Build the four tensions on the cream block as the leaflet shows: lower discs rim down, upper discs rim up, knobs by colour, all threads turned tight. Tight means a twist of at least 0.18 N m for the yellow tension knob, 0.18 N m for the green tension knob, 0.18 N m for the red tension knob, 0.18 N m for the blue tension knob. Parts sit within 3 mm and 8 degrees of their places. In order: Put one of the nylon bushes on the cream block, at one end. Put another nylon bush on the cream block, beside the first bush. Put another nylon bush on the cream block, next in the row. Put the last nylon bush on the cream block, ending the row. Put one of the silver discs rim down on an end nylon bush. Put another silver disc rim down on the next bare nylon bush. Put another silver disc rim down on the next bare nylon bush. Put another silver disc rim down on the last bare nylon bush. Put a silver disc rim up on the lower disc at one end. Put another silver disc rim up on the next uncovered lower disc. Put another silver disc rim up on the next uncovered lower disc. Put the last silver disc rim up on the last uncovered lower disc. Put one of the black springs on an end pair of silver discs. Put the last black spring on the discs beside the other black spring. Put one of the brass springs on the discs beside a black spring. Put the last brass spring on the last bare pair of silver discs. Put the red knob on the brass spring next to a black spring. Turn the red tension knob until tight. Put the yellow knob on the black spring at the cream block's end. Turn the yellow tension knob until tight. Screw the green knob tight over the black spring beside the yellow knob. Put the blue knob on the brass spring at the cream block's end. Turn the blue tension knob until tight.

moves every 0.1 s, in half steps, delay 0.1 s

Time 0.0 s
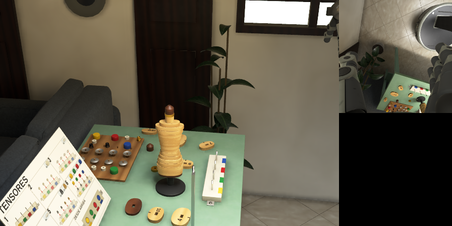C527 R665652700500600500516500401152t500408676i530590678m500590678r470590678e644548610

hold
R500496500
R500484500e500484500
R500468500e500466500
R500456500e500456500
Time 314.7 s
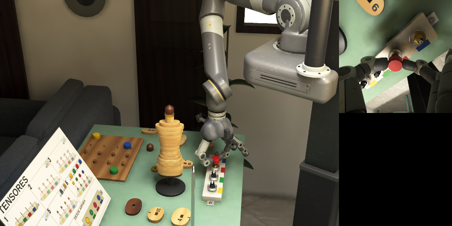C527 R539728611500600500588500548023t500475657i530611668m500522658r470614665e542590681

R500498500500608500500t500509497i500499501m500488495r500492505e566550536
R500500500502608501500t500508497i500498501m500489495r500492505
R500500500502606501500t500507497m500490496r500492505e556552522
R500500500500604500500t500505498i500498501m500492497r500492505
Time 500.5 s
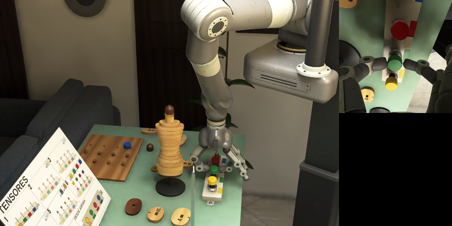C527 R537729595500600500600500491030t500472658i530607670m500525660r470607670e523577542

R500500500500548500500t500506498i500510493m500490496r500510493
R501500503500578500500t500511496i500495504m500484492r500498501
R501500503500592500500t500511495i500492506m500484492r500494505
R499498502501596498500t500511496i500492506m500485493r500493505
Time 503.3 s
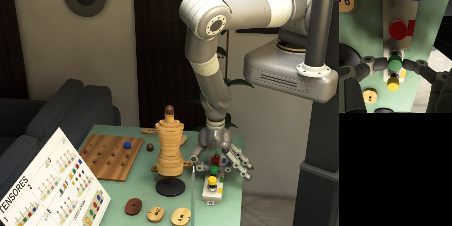C527 R537729595500600500598500481024t500474657i530619662m500522659r470617664e522577543

R500498500500592500500t500510496i500492506m500486494r500493505
R500498500500594500500t500508497i500492505m500488495r500493505
R500498500500594500500i500492505m500489495r500494504
R500498500500588500500t500506498m500490496r500494504
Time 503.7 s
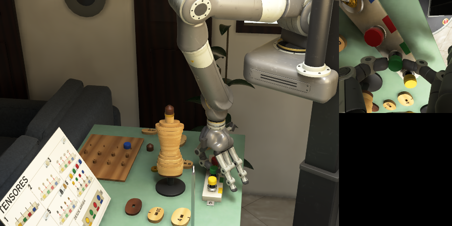C527 R537729595499600500562500422023t500475657i530609670m500522659r470611668e515571557

R500498500500554500500t500505498i500493504m500492497
Ri500494503m500493497r500496502
Rt500504498i500494503m500493497
Rt500504499i500496502m500494498r500498501
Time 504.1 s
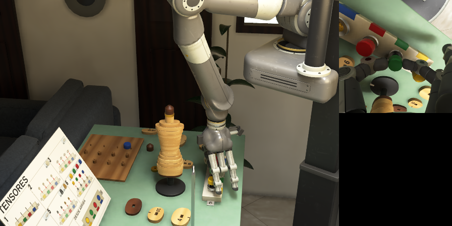C527 R537729595499600500533501406024t500475658i530601674m500522660r470605672e512569565

Rt500503499m500496498r500498501
R500500500498494499500t500501500i500501500m500498500r500500501
R500500500500484500500t500499500i500502499m500501500r500501500
R500500500500452500500t500498500m500502500
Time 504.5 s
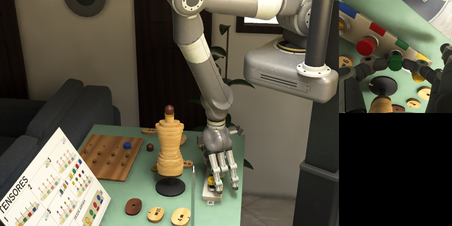C527 R537729595500600500536500407025t500474658i530599675m500523660r470604673e511569566

R502500501500420500500
R502500501500408500500
R500500500500406500500
R500500500502406501500
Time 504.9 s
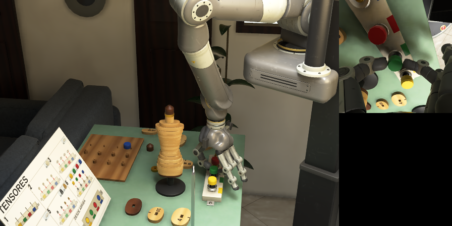C527 R537729595500600499583499444029t500472658i530600674m500525660r470605672e516572555

R500500500501412503500r500500499
R501500498499446502500
R500500500500484500500
Rr500501500
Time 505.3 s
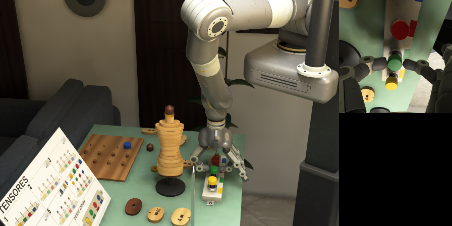C527 R537728595500600500600500492029t500472658i530600674m500525660r470604672e523577542

hold
Rt500504500i500524483m500497500r500520485
R502500501500506500500t500505498i500522485m500493497r500516488
R502500501500516500500t500509496i500512492m500486494r500511492e496496505
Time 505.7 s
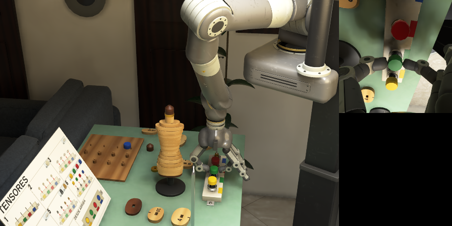C527 R537729595500600500600500491027t500473658i530610668m500524660r470613667e523577542

R502500501500548500500t500511494i500493505m500483491r500496503
R500500500500580500500t500510496i500492506m500486493r500492506
R500500500500594500500i500492505m500487494r500492506
R500498500500594500500t500508497i500492505m500489495r500492505
